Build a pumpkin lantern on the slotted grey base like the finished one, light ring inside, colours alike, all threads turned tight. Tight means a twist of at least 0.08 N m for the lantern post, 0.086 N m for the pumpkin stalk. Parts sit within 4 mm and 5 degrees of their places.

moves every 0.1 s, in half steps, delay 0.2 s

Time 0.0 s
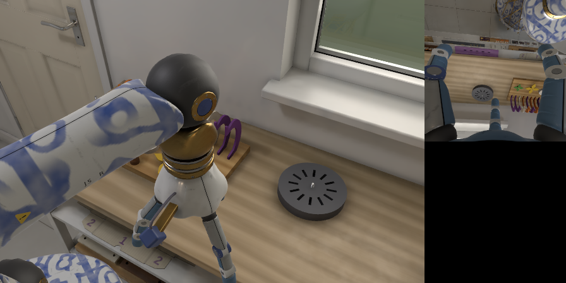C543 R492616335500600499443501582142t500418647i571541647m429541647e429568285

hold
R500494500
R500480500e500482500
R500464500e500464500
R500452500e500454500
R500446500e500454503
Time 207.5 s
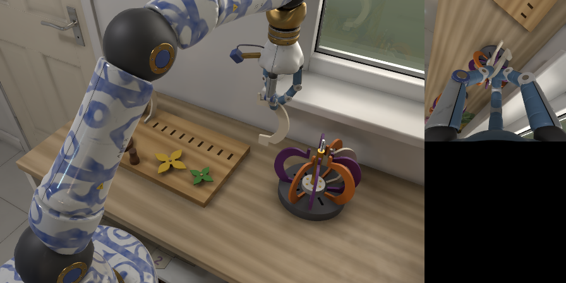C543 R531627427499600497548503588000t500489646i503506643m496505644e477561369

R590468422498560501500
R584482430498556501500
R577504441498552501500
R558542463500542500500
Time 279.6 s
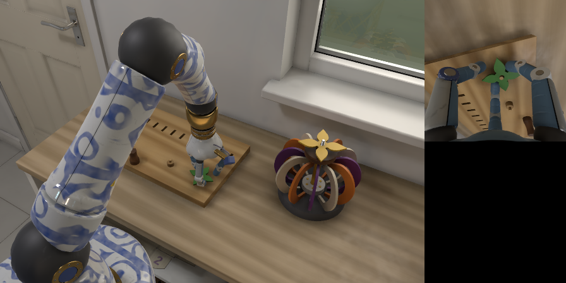C543 R490690431500600500403500477038t500474646i524514646m476513647e478567377

Rt500505500i500501500
Rt500505500
Rt500505500i500501500
Rt500505500
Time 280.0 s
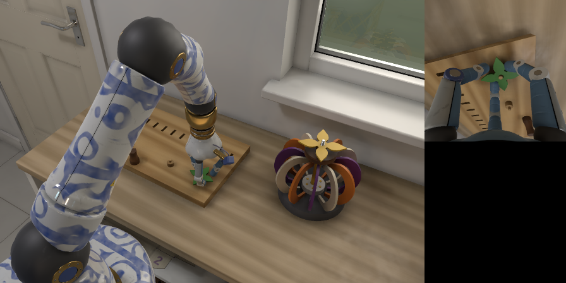C543 R490690431500600500403500477032t500481646i523513647m477512647e478567377

Rt500505500
Rt500505500
Rt500505500
Rt500501499i497499499m504499499
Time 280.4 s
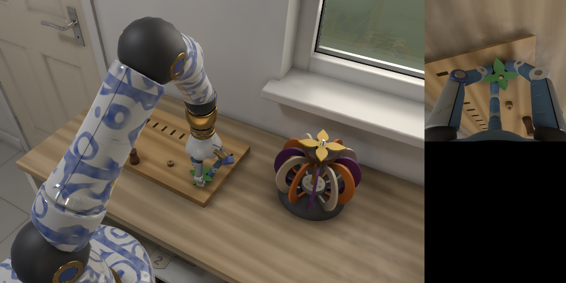C543 R490690431500600500403500477028t500486646i524513647m477512647e478567377

Rt500503497i492496497m509496496
Rt500506496i488494496m513494495
Rt500507496i489495496m512494495
hold
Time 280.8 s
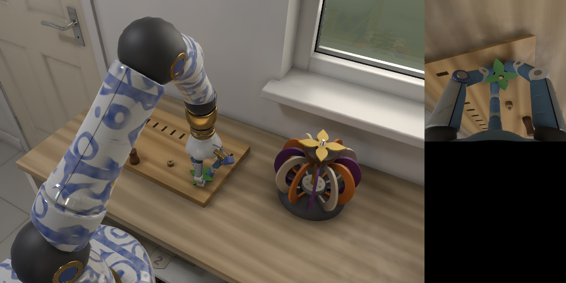C543 R490690431500600500403500477024t500489646i522512646m478511646e478567377

hold
R500474500
R506446499500502500500
R526416496500506500500
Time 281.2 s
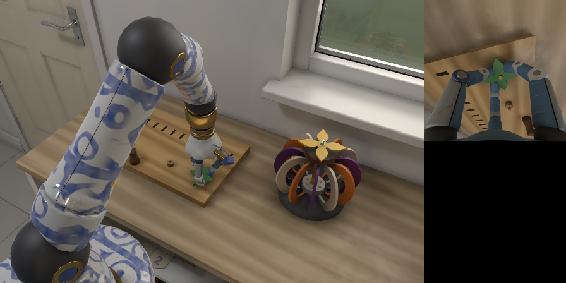C543 R490690431500600500403500477023t500490645i521511646m479511646e478567377

R551404492500510500500
R578406489499514503500t500507497i488495495m513493495
R598418486499516503500
R613428484498520501500
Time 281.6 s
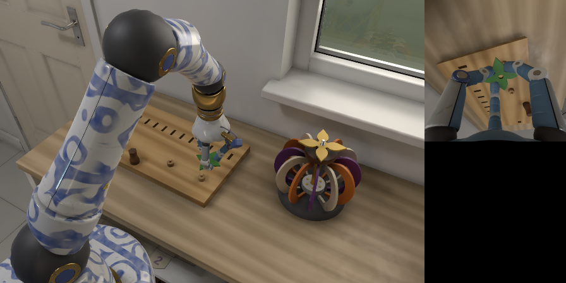C543 R497673430501600500402501481023t500490645i521511646m479511646e475561370

R619434483500522500500
R619438483500522500500
R620438482500522500500
R619440483497520499500
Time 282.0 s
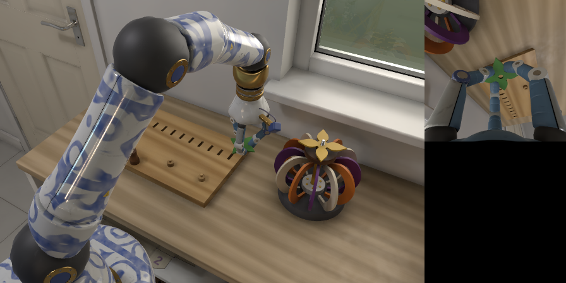C543 R516660428499600500400499494022t500490645i521511646m479511646e480561364

R617440484497520499500
R613442484500520500500
R602452486500520500500
R589480487500516500500
